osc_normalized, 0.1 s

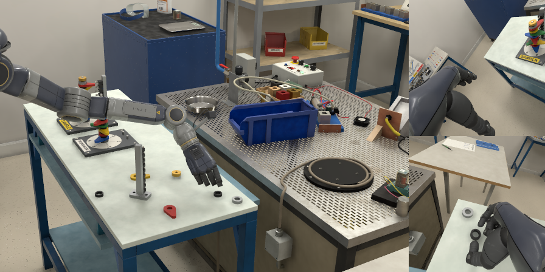R 187 -815 36, 12 -39 -91, -95 -30 0, 18, tips 17 24 107, 17 70 107, 6 44 74, -10 40 66, -22 39 59. L 491 -51 342, 0 0 -100, -100 0 0, 96, tips 15 12 123, 21 -106 124, 4 -106 125, -13 -107 122, -28 -104 102. Base. Camera -1335 -691 886, 91 -5 -41, -5 -100 2

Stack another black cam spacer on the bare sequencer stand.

[-0.007, -0.010, -0.014, 0.005, -0.001, -0.020, 0.63, 0.000, 0.000, 0.000, 0.000, 0.000, 0.000, 0.000, 0.000, 0.000, 0.000, 0.000, 0.000, 0.000, 0.000, 0.000, 0.000, 0.000, 0.000, 0.000, 0.000, 0.000, -1.00, 0.000, 0.000, 0.000, 0.000, 0.000, 0.000, 0.000, 0.000, 0.000, 0.000, 0.000, 0.000, 0.000, 0.000, 0.000, 0.000, 0.000, 0.000]
